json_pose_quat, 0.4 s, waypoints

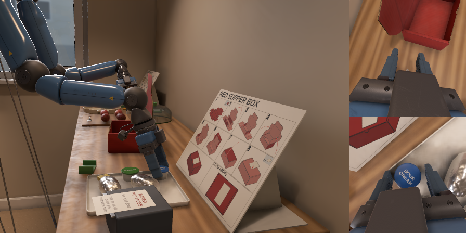R 618 -361 31, 35 -13 -93, -34 -94 0, 70. L 536 225 157, 28 -65 -70, -96 -20 -20, 40. Base. Camera 527 -1199 359, 15 97 -19, 99 -14 4
{"right": {"position": [0.618, -0.361, 0.031], "rotation": [0.033, 0.967, -0.169, 0.187], "gripper": 0.070}, "left": {"position": [0.536, 0.225, 0.157], "rotation": [0.164, 0.691, -0.611, 0.351], "gripper": 0.040}, "base": [0.000, 0.000, 0.000]}

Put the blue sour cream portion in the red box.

{"right": {"rotation": [0.032, 0.968, -0.162, 0.190], "gripper": 0.064}, "left": {"position": [0.536, 0.224, 0.157], "rotation": [0.164, 0.691, -0.609, 0.353]}}
